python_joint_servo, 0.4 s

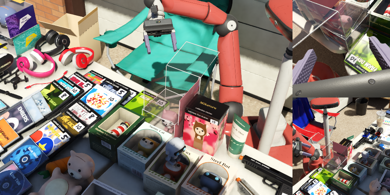R joints 101 30 107 80 29 101 -77, 380 -24 969, -1 85 -53, 100 1 0, 92. Torso joints 188. Camera 648 1192 1756, -13 -76 -64, -99 17 0
arm.servo_j([1.765, 0.530, 1.861, 1.398, 0.508, 1.762, -1.341])
arm.gripper.move(0.092)
torso.move(0.188)

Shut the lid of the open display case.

arm.servo_j([1.989, 0.698, 2.108, 1.676, 0.602, 1.622, -1.466])
